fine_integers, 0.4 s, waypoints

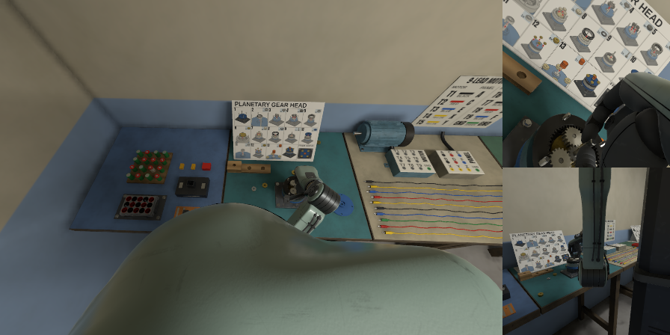R 346 -323 992, 7 -6 -100, 93 -36 9, 0, tips 22 42 128, 26 67 131, 8 54 76, -14 51 67. Base. Camera 94 -23 1712, 48 -17 -86, -33 -94 0
34582,-32308,99167,25200,17180,404,0,2239,4227,12811,2603,6689,13059,798,5412,7567,-1357,5143,6715,0,0,0

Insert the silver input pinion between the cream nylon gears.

34582,-32287,99149,25199,17179,399,783,2235,3625,12811,2459,7443,12992,798,5195,8458,-1356,5026,7356,0,0,0
